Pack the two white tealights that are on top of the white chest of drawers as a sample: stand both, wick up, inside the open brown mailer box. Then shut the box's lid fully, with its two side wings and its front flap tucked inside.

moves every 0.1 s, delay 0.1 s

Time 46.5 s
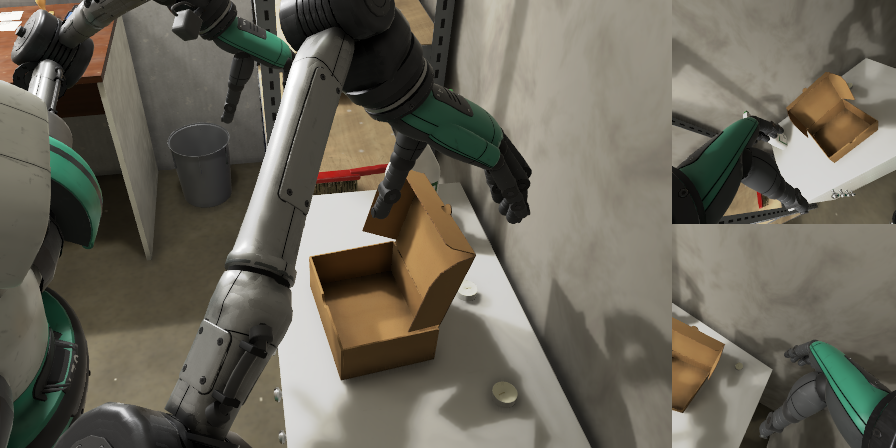C541 R522590364500600500599500515096t515488623i521606624m504606625r487607622l472604602e473580288 L473611441500600500401500485096t515512623i521394624m504394625r487393622l472396602e387606477

hold
R500502500 L500502500
R501509500e504510501 L501508500e502509501
R503517500500500501500e508520501 L502516500500500501500e505518501
R504526500e511529501 L503524500e509529502
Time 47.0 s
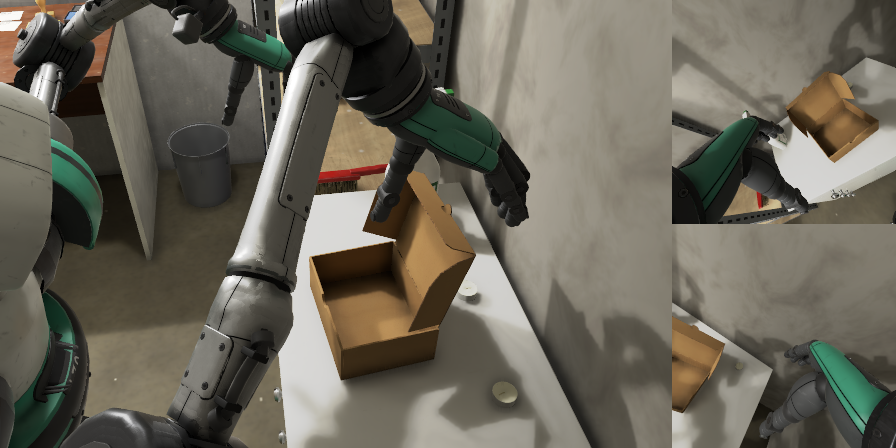C541 R522592364500600500599500515096t515488623i521606624m504606625r487607622l472604602e473581288 L473613441500600500401500485096t515512623i521394624m504394625r487393622l472396602e387607477

R503528501e512531500 L503527500e512537504
R501529501e512532499 L501529500e514541505
R500526500500500500500e511529499 L500526500e514539504
R499523499e510527500 L499524500e513535503
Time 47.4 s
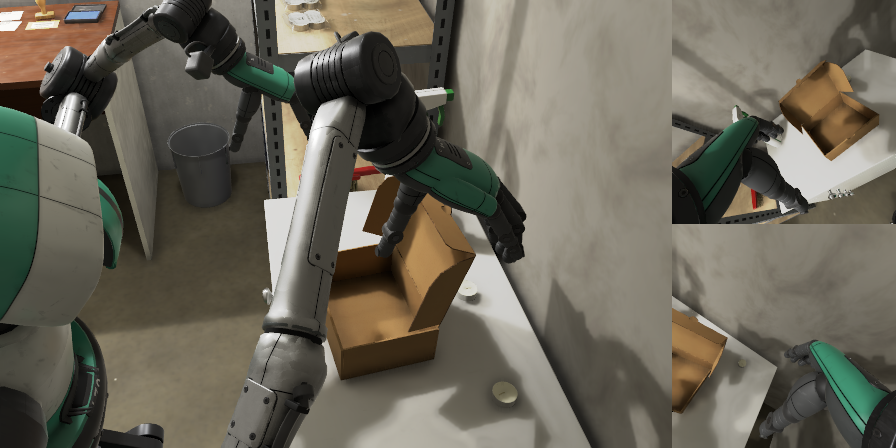C541 R524605365499600500599501515096t515488623i521606624m504606625r487607622l472604602e478594288 L475625441500600500401500485096t515512623i521394624m504394625r487393622l472396602e392621479

R500520499e509526501 L500520500500500501500e511530502
R500521500e510527502 L500521500e511530502
R500522500e510528502 L500522500e511531502
R500523500e511529502 L500523500e512535502
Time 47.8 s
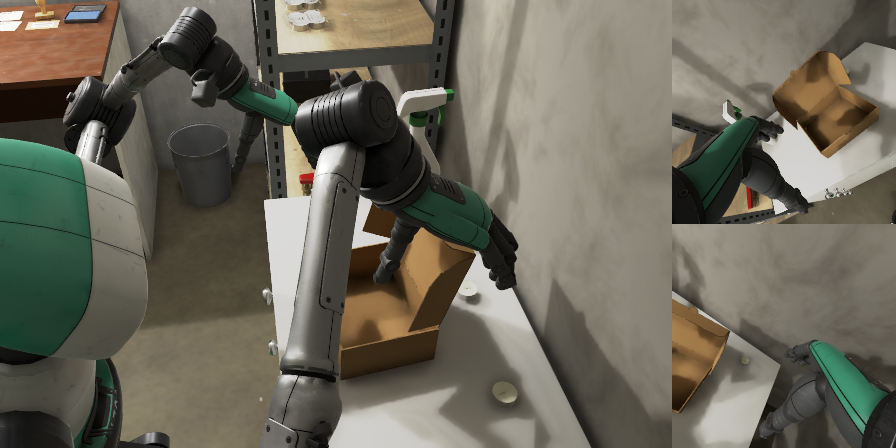C541 R524614365499600500599501515096t515488623i521606624m504606625r487607622l472604602e482605288 L475634441499600500401499485096t515512623i521394624m504394625r487393622l472396602e397635480

R499522500e511529502 L499523500e512534502
R498520500e510527502 L499521499e511532502
R497518500e509525503 L498518500500500499500e509528501
R496513499e508524504 L497515500e505522500
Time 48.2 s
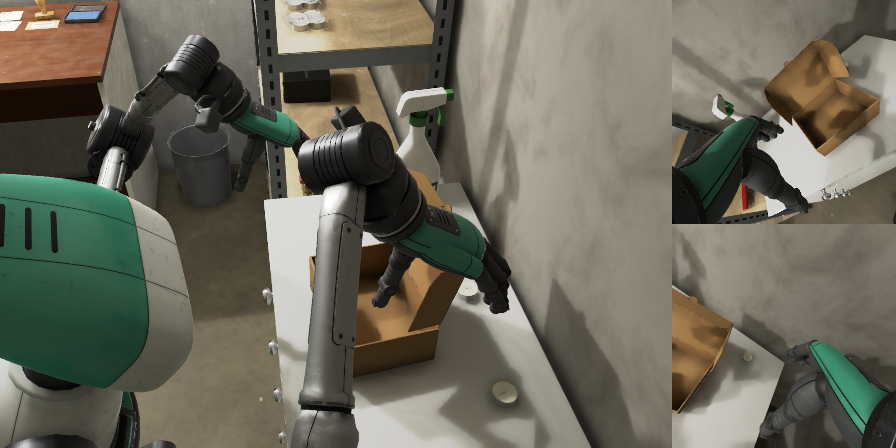C541 R523623365499600500599501515096t515488623i521606624m504606625r487607622l472604602e487617288 L475643441499600500401499485096t515512623i521394624m504394625r487393622l472396602e402649481

R496507499500500499500e506518505 L496506499e501514499
R496499499 L496499499500500499500e499504499
hold
R498498500
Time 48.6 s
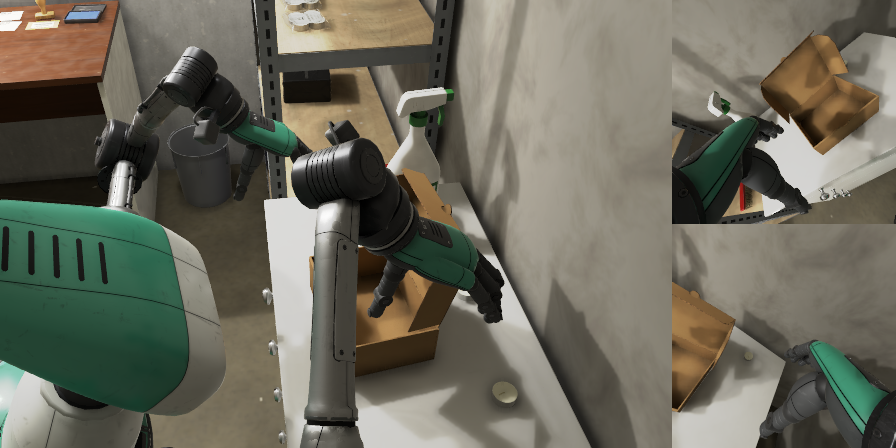C541 R522625364500600500599500515096t515488623i521606624m504606625r487607622l472604602e489624290 L474646441500600500401501485096t515512623i521394624m504394625r487393622l472396602e404655481

L500502500
hold
Rt500501500i500499500m500499500r500499500l500499500
R506509503500498500500t500506501i500494501m500493500r500493500l500495503e500501495
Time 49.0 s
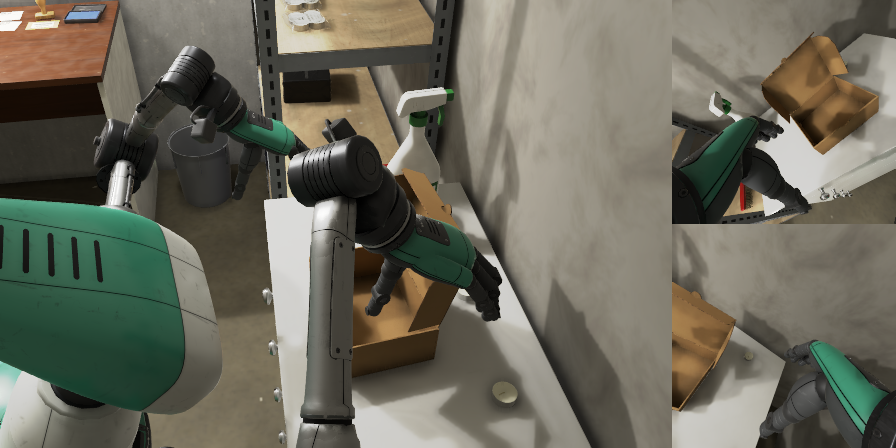C541 R522625364500600500599500515096t515488623i521606624m504606625r487607622l472604602e489624290 L473646441500600500401500485096t515512623i521394624m504394625r487393622l472396602e404655481

R514521507501494500500t500512501i500489501m500488500r500488500l500492504e503506491
R522534510502491501500t500515501i500486501m500488500r500488500e508515490
R527542511503490502500t500513500i500488500m500488500r500488500l501493503
R530545513503489502500t500511500i500489500m500488500r500488500l501493503
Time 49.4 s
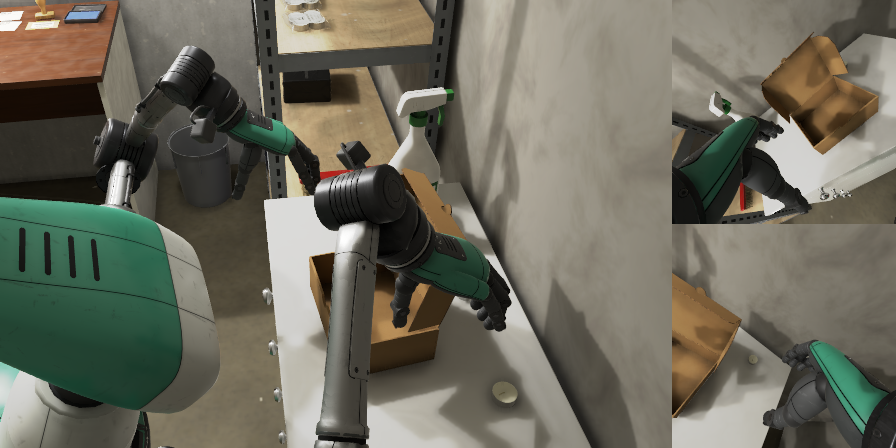C541 R528634367499600501597501524075t515502624i521592626m504594625r488594622l472596606e490626287 L473646441500600500401500485096t515512623i521394624m504394625r487393622l472396602e404655481

R530544513503489501500i500498500m500498500r500494500l500492503
R529545513503488500500t500501500i500500499m500499500r500499500l500493502
R528545513503488500500t500502500i500497500m500496500r500498500l500495500
R529545514503489501500t501514499i500492500
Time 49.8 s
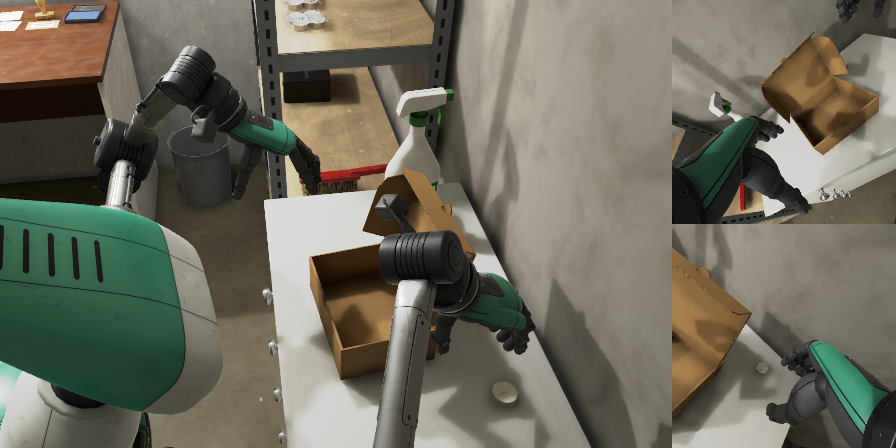C541 R540652373497600505592501539062t515509624i521586625m504587625r488586622l473587610e495637286 L473646441501600500401501485096t515512623i521394624m504394625r487393622l472396602e404655481

R530545514502489501500t499500500i500499500m500499500r500499500l500501500
R529545514502489501500t500498500i500499500m500499500r500499500l499500500
R528545513503489501500i500501500l500499500
R525542511503490501500
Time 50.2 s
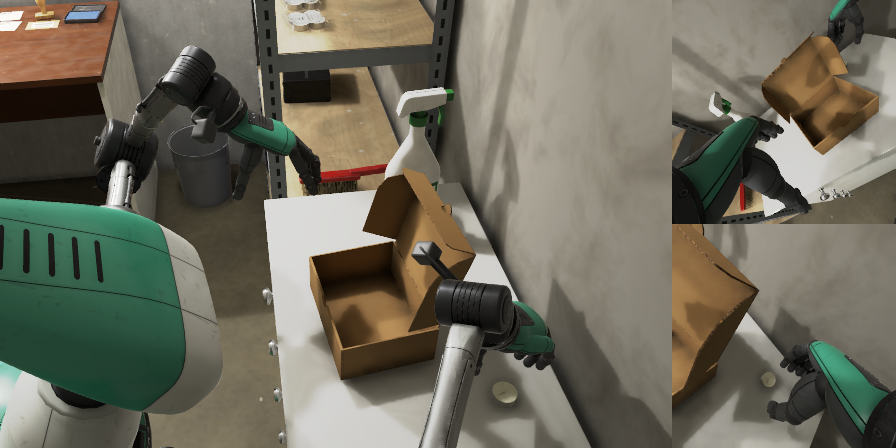C541 R552670378494600507585502553055t515512624i521582625m504583625r488584622l472585609e499648288 L474646441500600500401501485096t515512623i521394624m504394625r487393622l472396602e404655481

R521539509502491500500
R514533507502494500500
R507528503
R502518501
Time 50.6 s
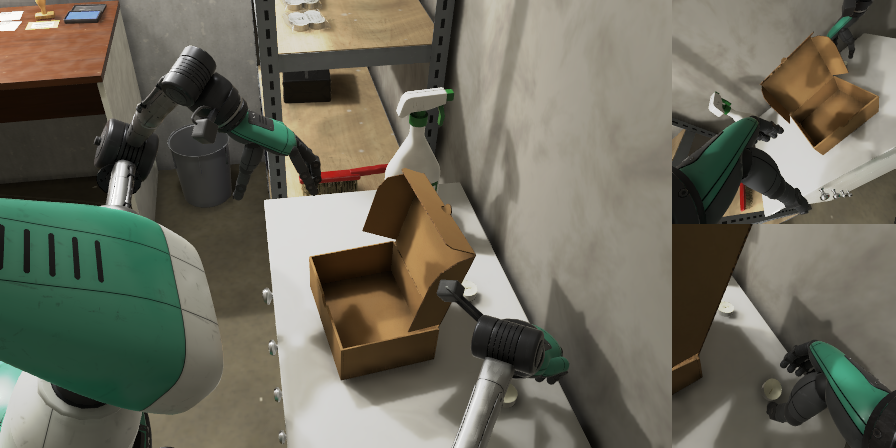C541 R559685382492599509578501562056t515511624i521582625m504583625r488583622l472585609e501657291 L474646441500600500401500485096t515512623i521394624m504394625r487393622l472396602e404655481

R500508500
hold
hold
R500500500
R498502500
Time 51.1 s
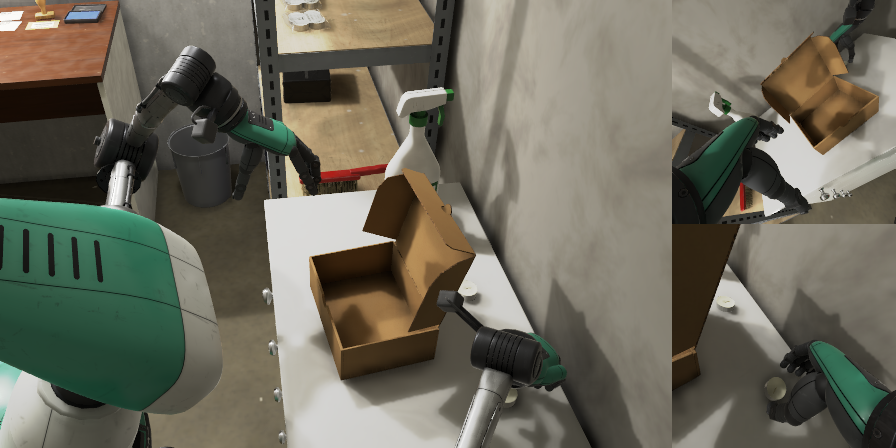C541 R559689382492599510579500562056t515511624i521582625m504583625r488583622l472585609e502660291 L474646441500600500401500485096t515512623i521394624m504394625r487393622l472396602e404655481

R497503501
R496504501
R496504501
R497505500
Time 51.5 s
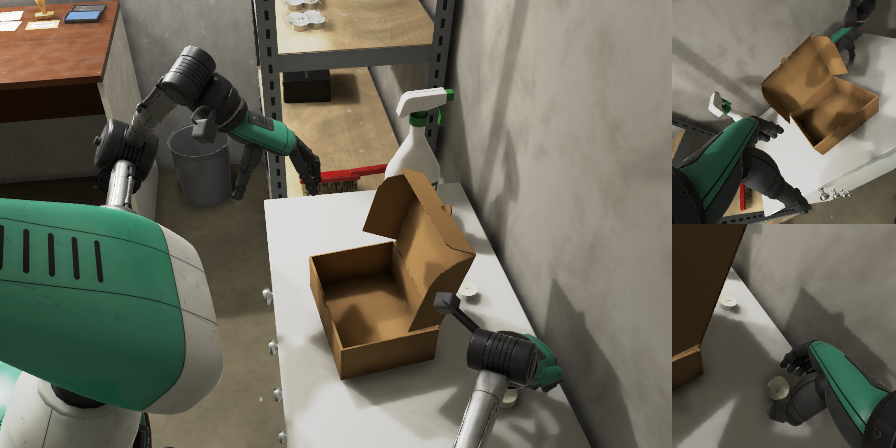C541 R558690382492599510579500562056t515511624i521582625m504583625r488583622l472585609e502660290 L474646441500600500401500485096t515512623i521394624m504394625r487393622l472396602e404655481

R499505500
R500505500
R500505500
R500506500
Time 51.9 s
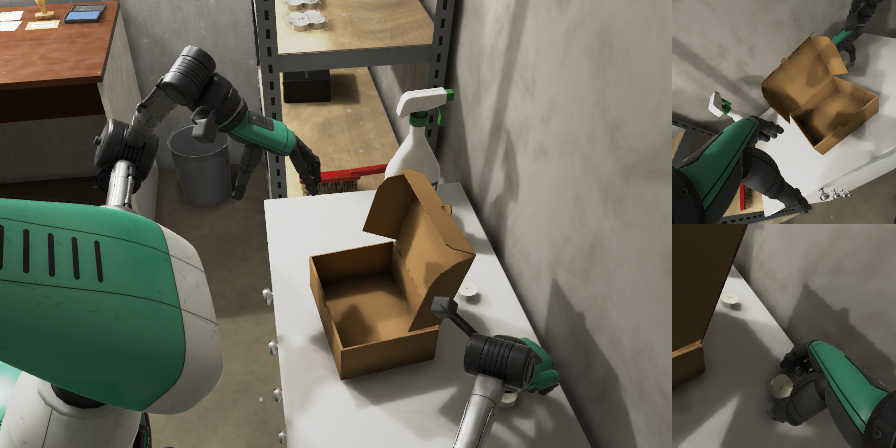C541 R558692383492599510579500562056t515511624i521582625m504583625r488583622l472585609e502661290 L474646441500600500401500485096t515512623i521394624m504394625r487393622l472396602e404655481

R500506500
R500505500
R499504500
R500499500
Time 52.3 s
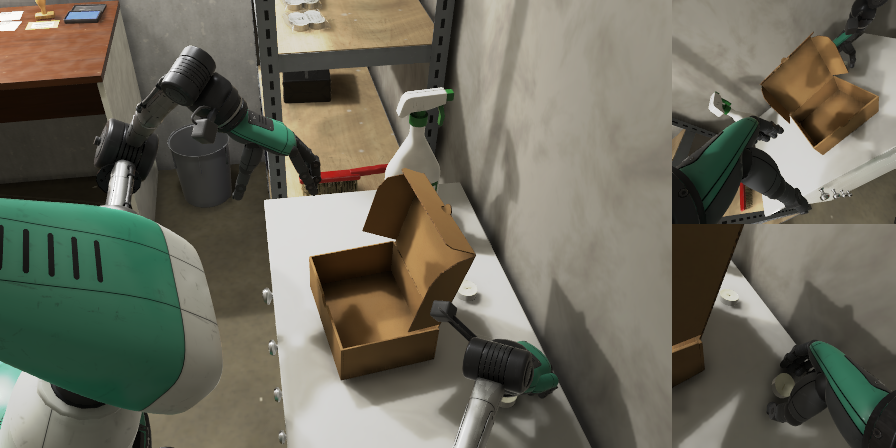C541 R558694383492599510579500562056t515511624i521582625m504582625r488583622l472585609e502662289 L473646441500600500401500485096t515512623i521394624m504394625r487393622l472396602e404655481

R500499500
hold
hold
hold
hold
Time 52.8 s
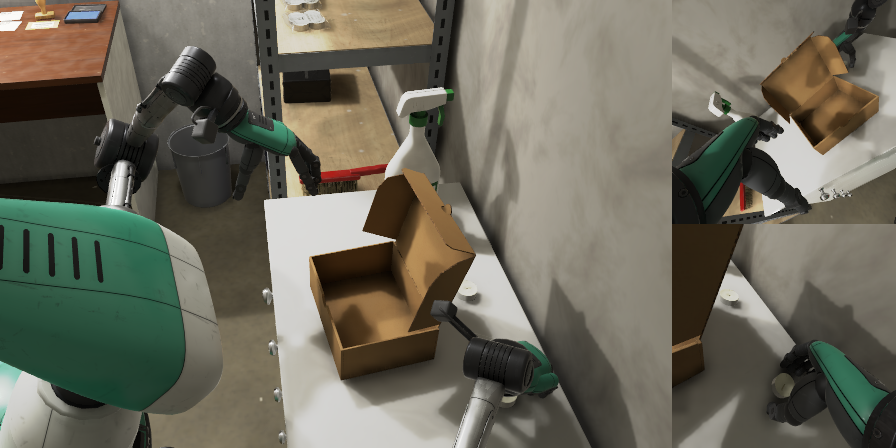C541 R558694383492599510579500562056t515511624i521582625m504582625r488583622l472585609e502662290 L474646441500600500401500485096t515512623i521394624m504394625r487393622l472396602e404655481

R499499500
R499498500t500503500i500497500m500497500r500497500l500497500
Rt500508500i500492500m500492500r500492500l500492500
R500498499t500512500i500488500m500488500r500488500l500488500
Rt500511500i500488500m500488500r500488500l500488500
Rt500509500i500495500m500495500r500495500l500495500
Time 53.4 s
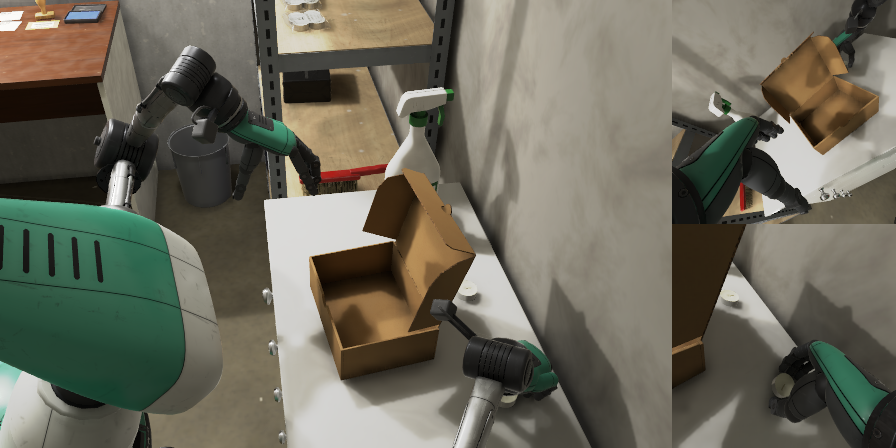C541 R558693382492599510579500562037t515521624i521572625m504573625r488573622l472574609e502662290 L474646441500600500401500485096t515512623i521394624m504394625r487393622l472396602e404655481

R500500500t500499500i500496500r500496500l500496500
Rt500502499i500499499m500498499r500495500l500496500
Rt500507498i500496499m500496499
Rt500510498
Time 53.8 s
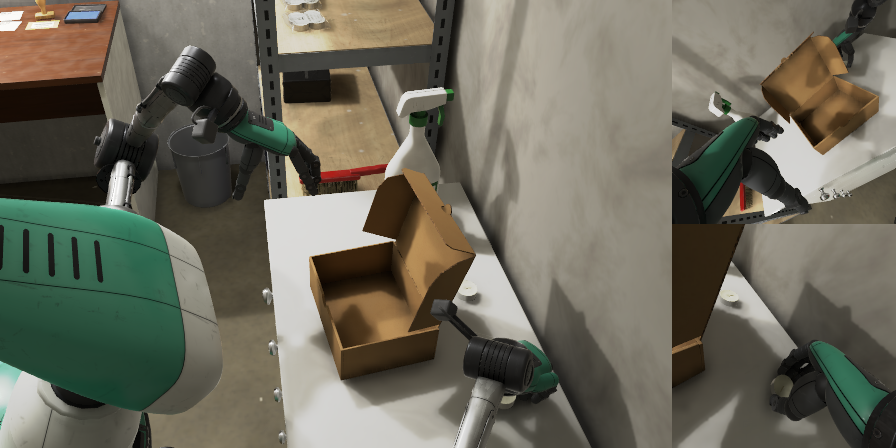C541 R558693382492599510579500562031t515523624i521567625m504570625r488566622l472568609e502662289 L474646441500600500401500485096t515512623i521394624m504394625r487393622l472396602e404655481

Rt500507499
Rt500507499i500496500m500495499r500498500l500498500
Rt500507499
Rt500508499i500495499m500494499r500498500l500497500
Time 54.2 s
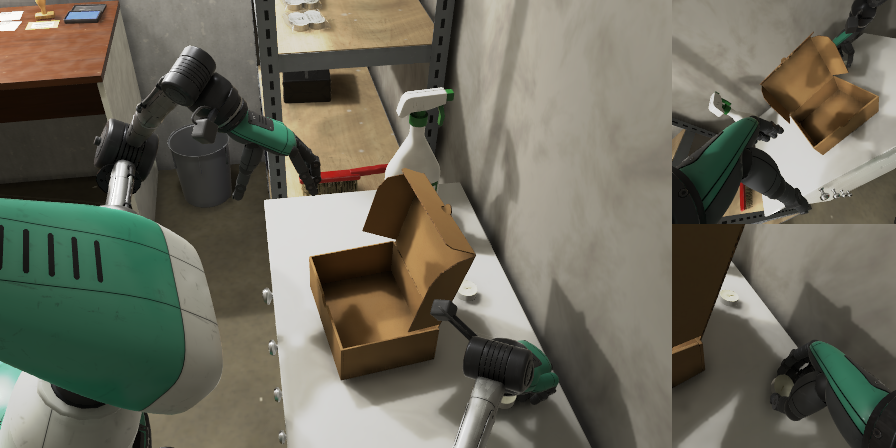C541 R558693382492599510579500562029t515524624i521567625m504570626r488564622l472566609e502662289 L474646441500600500401500485096t515512623i521394624m504394625r487393622l472396602e404655481

hold
R498494500
R496484499
R487474497500499499500
R475469493
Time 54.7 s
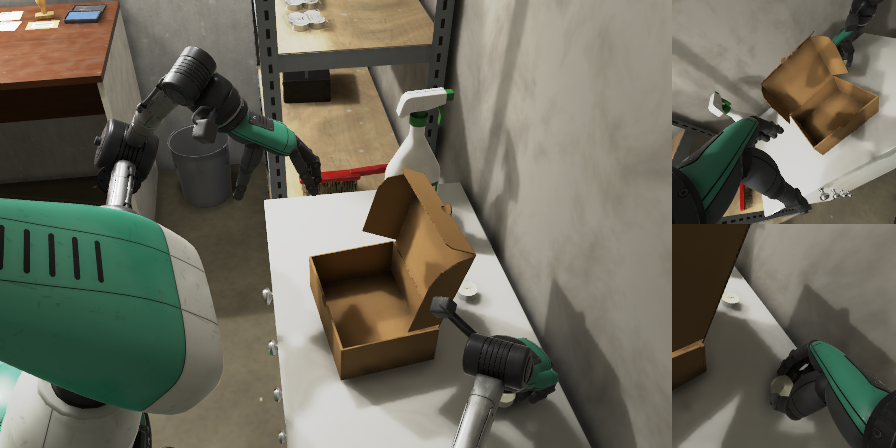C541 R557691382492599510579500562029t515523625i521565625m503569626r488562622l472563609e501661289 L474646441500600500401500485096t515512623i521394624m504394625r487393622l472396602e404655481

R462468490501499499500
R456470489501499499500t500510498i499497499m501495498
R452471490501499499500t500511497
R451472491500499499500t500513497i499496499
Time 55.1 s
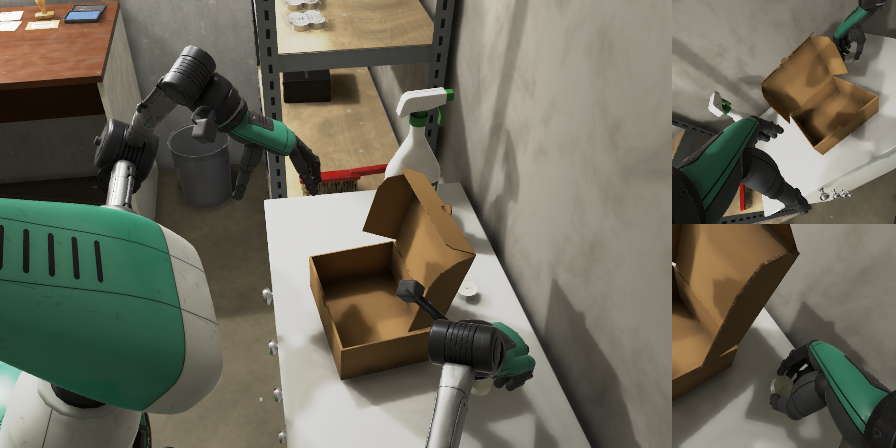C541 R544679379494599511578498563029t515524625i521566625m504569626r488562622l472563609e500656282 L474646441500600500401500485096t515512623i521394624m504394625r487393622l472396602e404655481

R450472494i500495499m500494498
R449473497500498500500
R450474504
R451475514m501493498
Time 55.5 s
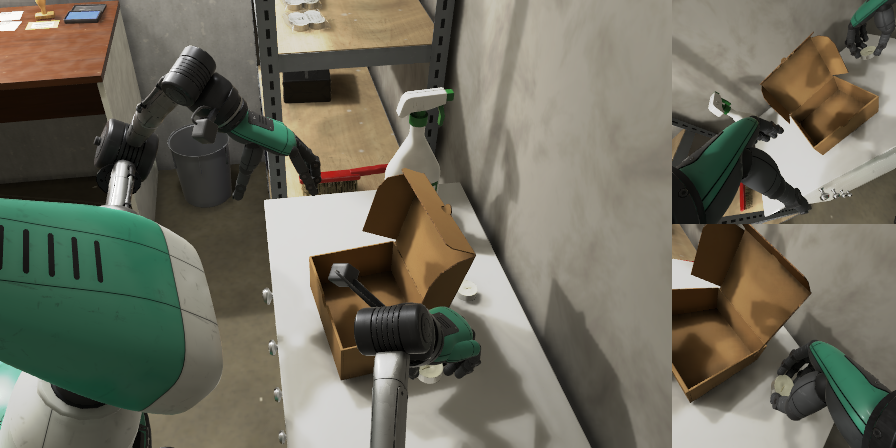C541 R525668377495599511577497564028t515525624i521566625m504570626r488562622l472563609e497651276 L474646441500600500401500485096t515512623i521394624m504394625r487393622l472396602e404655481

R456480526499498500500
R463486538498498499500
R474497546498497500500e502482543
R486509550499497500500t500508498i499497499m500494498
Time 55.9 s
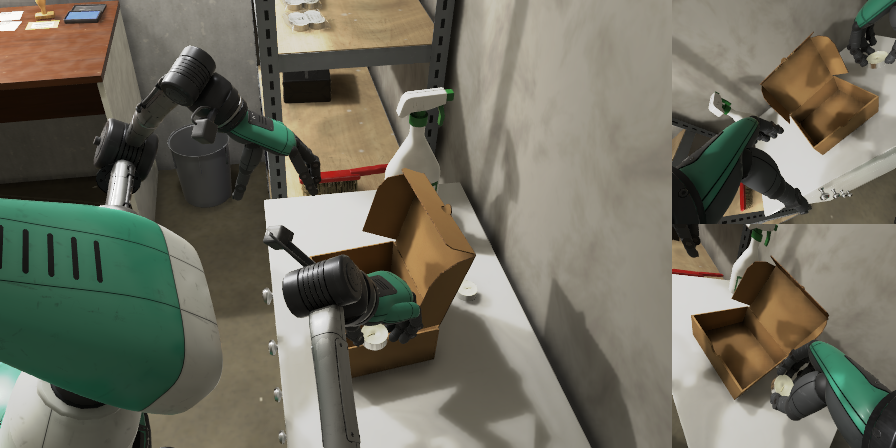C541 R507660386496599510576497565028t515525624i521566625m504570626r488562622l472563609e497643285 L473646441500600500401500485096t515512623i521394624m504394625r487393622l472396602e404655481

R498523547500496501500i499496499
R507535540500496502500t500510498
R512543530500497503500t501512498i500495499m501493498
R512547521501498503500
